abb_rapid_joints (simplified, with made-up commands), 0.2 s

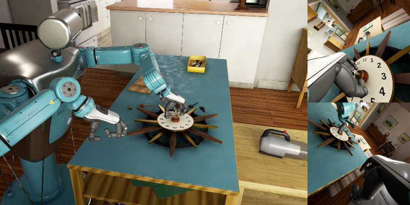R joints 110 77 -59 134 88 -79 33, 500 -263 163, 0 0 -100, 91 42 0, 28, tips 16 17 107, 17 77 107, 6 44 74. L joints 119 17 -96 89 60 -98 109, 668 101 57, 0 0 -100, -77 -63 0, 20, tips 16 -22 106, 17 -72 107, 6 -43 74. Torso joints 54. Base. Camera 772 -893 655, -18 87 -47, 98 21 1
T_ROB_R: MoveAbsJ [109.6,77.3,-58.8,133.8,88.1,-78.6,33.1], v10, fine, tool0;
T_ROB_R: g_MoveTo 28.5;
T_ROB_R: Set_thumb [15.8,16.9,106.6];
T_ROB_R: Set_index [16.5,76.9,107.3];
T_ROB_R: Set_middle [6.2,43.9,73.8];
T_ROB_L: MoveAbsJ [119.0,16.9,-95.8,88.5,60.1,-98.5,109.2], v10, fine, tool0;
T_ROB_L: g_MoveTo 20.0;
T_ROB_L: Set_thumb [16.4,-22.4,106.3];
T_ROB_L: Set_index [16.9,-71.5,107.4];
T_ROB_L: Set_middle [6.4,-43.3,74.3];
Set_torso [53.8];
Set_base [0.0,0.0,0.0];

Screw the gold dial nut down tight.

T_ROB_R: MoveAbsJ [109.4,77.4,-59.0,133.8,87.9,-78.3,33.1], v10, fine, tool0;
T_ROB_R: g_MoveTo 28.6;
T_ROB_R: Set_thumb [15.7,16.9,106.5];
T_ROB_R: Set_middle [6.2,44.0,73.5];
T_ROB_L: MoveAbsJ [120.3,7.8,-99.1,74.1,69.5,-107.2,126.2], v300, fine, tool0;
T_ROB_L: g_MoveTo 16.8;
T_ROB_L: Set_thumb [17.4,-26.4,106.3];
T_ROB_L: Set_index [17.9,-67.5,107.4];
T_ROB_L: Set_middle [6.5,-43.3,74.4];
Set_torso [55.2];
